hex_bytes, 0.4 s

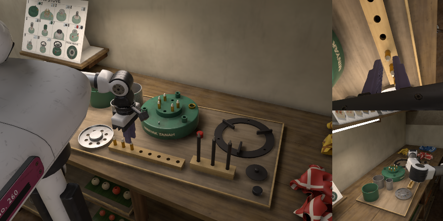R -164 690 779, 0 100 0, -45 0 -89, 19. Base. Camera 779, -3 60 80, 100 5 0

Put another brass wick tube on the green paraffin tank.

8018079A280D7FE7F3D2C800800800
